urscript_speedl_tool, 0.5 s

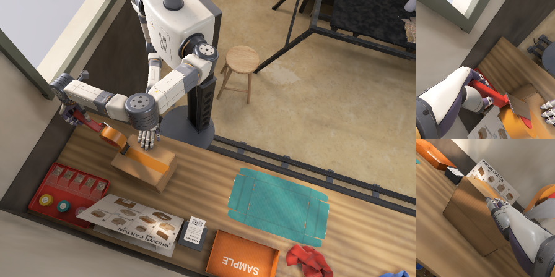R -208 1300 536, -4 94 -34, -10 -34 -93, 32, tips 55 104 75, 27 146 94, 5 155 97, -18 147 94, -40 123 85. L -462 1042 505, 39 86 -34, 81 -49 -32, 17, tips 15 -28 124, 21 -59 125, 2 -61 125, -12 -50 120, -27 -56 109. Base. Camera 2241, 6 92 38, 100 -6 0

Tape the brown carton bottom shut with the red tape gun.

speedl(in_tool([0.001, 0.000, 0.000, 0.00, 0.00, 0.00]), a=5) # right
rq_move(214) # right
set_thumb([0.000, 0.000, 0.000]) # right
set_index([-0.001, -0.009, 0.008]) # right
set_middle([-0.001, 0.000, 0.003]) # right
set_ring([0.000, -0.001, 0.002]) # right
set_little([0.000, 0.000, 0.000]) # right
speedl(in_tool([-0.001, -0.055, -0.031, -0.56, -0.05, 0.07]), a=5) # left
rq_move(255) # left
set_thumb([-0.005, 0.001, 0.002]) # left
set_index([0.001, 0.002, -0.002]) # left
set_middle([0.000, 0.000, 0.000]) # left
set_ring([0.000, 0.000, 0.000]) # left
set_little([0.000, 0.000, 0.000]) # left
set_base([0.000, 0.000, 0.000])
